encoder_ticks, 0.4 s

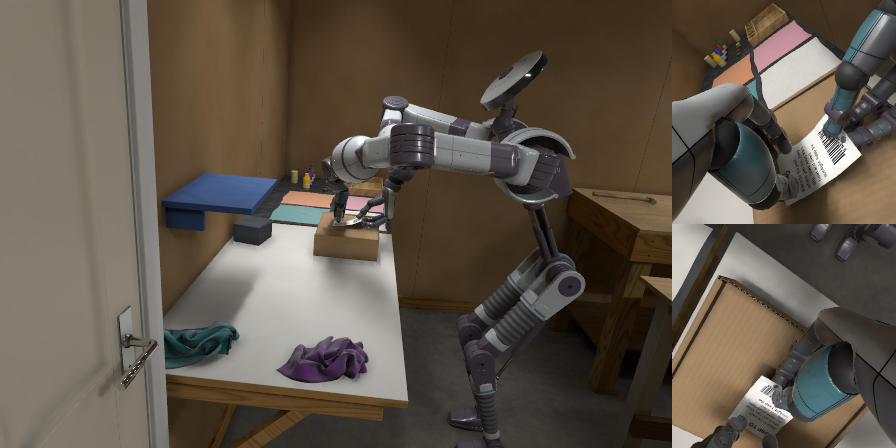R joints 129 30 -116 131 64 -73 -74, 591 -38 956, 85 0 -52, -52 0 -85, 0, tips 22 48 152, 30 65 154, 6 64 154. L joints -53 146 66 100 -58 38 138, 679 -33 961, 1 -3 -100, 0 100 -3, 30, tips 21 -33 153, 30 -83 154, 6 -84 154. Torso joints 452. Base. Camera 603 1715 1509, 5 -95 -32, -99 -7 7
3517,2394,732,3540,2777,1213,1210,0,22,48,152,30,65,154,6,64,154,1447,3715,2798,3188,1391,2483,3619,30,21,-33,153,30,-83,154,6,-84,154,452,0,0,2048

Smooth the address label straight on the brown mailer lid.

3515,2394,731,3539,2776,1214,1210,0,24,55,151,30,61,153,7,61,153,1428,3714,2817,3188,1357,2491,3639,30,21,-33,153,30,-83,154,6,-83,155,452,0,0,2048
